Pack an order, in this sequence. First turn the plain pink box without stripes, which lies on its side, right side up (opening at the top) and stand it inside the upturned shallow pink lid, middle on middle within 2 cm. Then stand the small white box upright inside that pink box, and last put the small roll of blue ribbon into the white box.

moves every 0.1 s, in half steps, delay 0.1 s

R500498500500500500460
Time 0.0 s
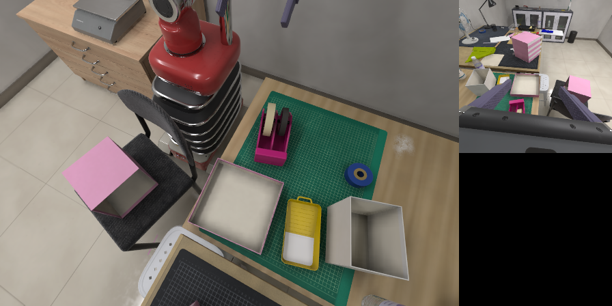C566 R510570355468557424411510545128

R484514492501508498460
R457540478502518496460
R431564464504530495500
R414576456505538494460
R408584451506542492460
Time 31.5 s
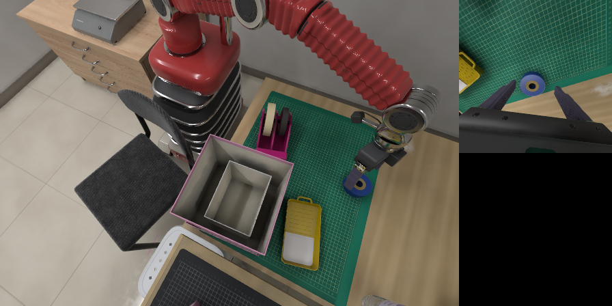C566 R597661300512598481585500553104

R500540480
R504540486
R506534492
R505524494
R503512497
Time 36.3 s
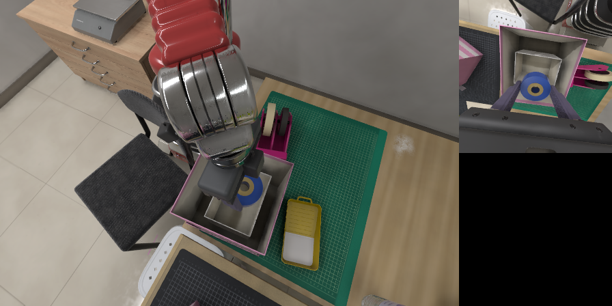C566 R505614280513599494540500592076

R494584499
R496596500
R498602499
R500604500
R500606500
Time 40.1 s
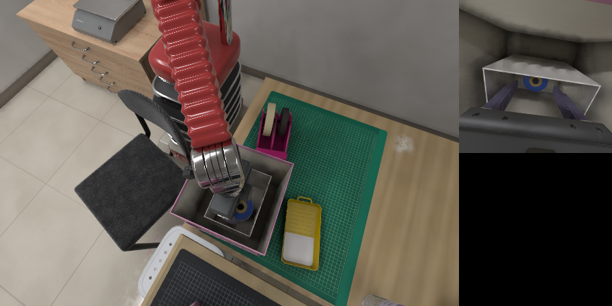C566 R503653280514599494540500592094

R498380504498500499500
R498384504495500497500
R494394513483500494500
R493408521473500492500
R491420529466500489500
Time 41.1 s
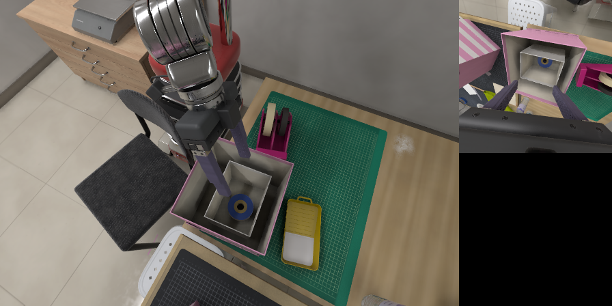C566 R500607287525587458542529586094

R493458519477500492500
R492466516481500493500
R496480509
hold
hold
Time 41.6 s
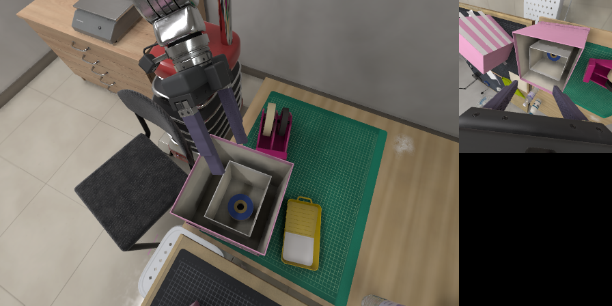C566 R499597292530575442544543579094

hold
hold
hold
hold
hold
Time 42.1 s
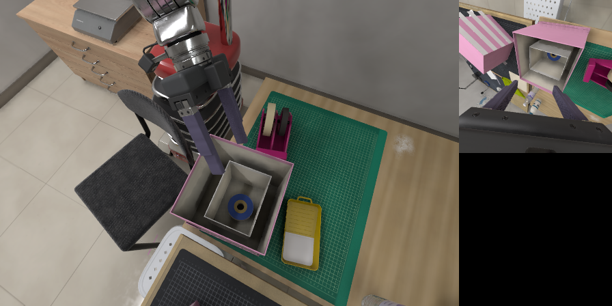C566 R499597292530576442544543579094

hold
hold
hold
hold
hold
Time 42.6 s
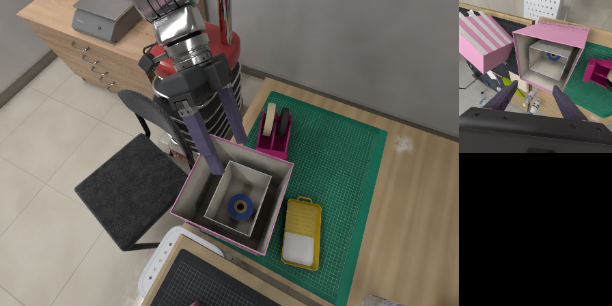C566 R499597292530576442544543579094

done
